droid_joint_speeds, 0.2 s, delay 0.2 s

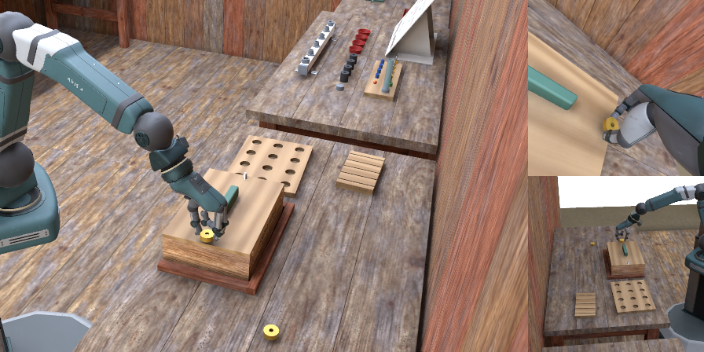R joints 54 9 106 28 0, 390 -431 106, 0 0 -100, 59 -81 0, 14, tips 14 26 125, 17 66 125, 6 45 69. Torso joints 469. Base. Camera 16 -1313 858, 41 73 -54, 89 -46 6

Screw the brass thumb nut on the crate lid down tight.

[0.00, 0.00, 0.00, 0.00, 0.00, 0.79, -0.007, -0.013, 0.001, 0.009, 0.014, 0.000, 0.000, 0.000, 0.000, 0.000, 0.000, 0.000, 0.00]
